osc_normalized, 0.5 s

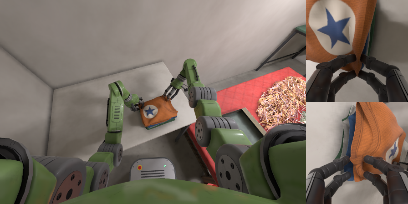R 564 -140 89, -40 50 -77, -47 61 64, 26, tips 18 -21 147, 18 21 147, -18 21 147, -18 -21 147. L 498 71 89, 13 -35 -93, -33 87 -37, 2, tips 19 10 144, 18 -8 144, -18 -7 144, -18 9 144. Base. Head -3 58. Camera 104 -4 770, 53 -3 -85, -5 -100 0

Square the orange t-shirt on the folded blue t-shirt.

[0.043, -0.117, 0.009, -0.110, -0.085, -0.074, 0.56, 0.000, -0.007, 0.000, 0.000, 0.008, 0.000, 0.000, 0.008, 0.000, 0.000, -0.008, 0.000, 0.000, 0.000, 0.000, 0.000, 0.000, 0.000, 1.00, 0.000, 0.000, 0.000, 0.000, 0.000, 0.000, 0.000, 0.000, 0.000, 0.000, 0.000, 0.000, 0.000, 0.000, 0.000, 0.000, 0.000]
